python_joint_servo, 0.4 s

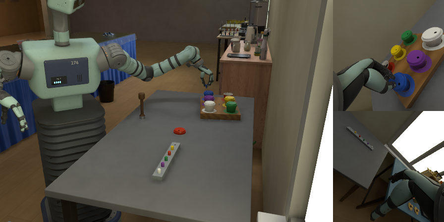R joints 56 72 -22 115 107 -91 43, 511 -236 215, 0 0 -100, 82 57 0, 81, tips 13 -10 103, 18 89 104, 3 90 105. L joints -27 46 79 88 90 -99 19, 121 761 120, 0 0 -100, -70 -71 0, 4, tips 12 -30 104, 20 -45 105, 5 -47 105. Torso joints 187. Base. Camera 1475 -204 575, -83 43 -35, 46 89 0
right.servo_j([0.976, 1.257, -0.382, 2.015, 1.869, -1.596, 0.752])
right.gripper.move(0.081)
right.move_thumb(0.013, -0.010, 0.103)
right.move_index(0.018, 0.089, 0.104)
right.move_middle(0.003, 0.090, 0.105)
left.servo_j([-0.463, 0.801, 1.380, 1.542, 1.575, -1.721, 0.340])
left.gripper.move(0.004)
left.move_thumb(0.012, -0.030, 0.104)
left.move_index(0.020, -0.045, 0.105)
left.move_middle(0.005, -0.047, 0.105)
torso.move(0.187)
base.move(0.000, 0.000, 0.000)

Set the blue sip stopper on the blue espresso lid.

right.servo_j([0.977, 1.259, -0.382, 2.016, 1.870, -1.597, 0.754])
left.servo_j([-0.428, 0.780, 1.366, 1.526, 1.537, -1.702, 0.305])
left.gripper.move(0.000)
left.move_thumb(0.013, -0.039, 0.101)
left.move_index(0.019, -0.041, 0.103)
left.move_middle(0.005, -0.042, 0.102)
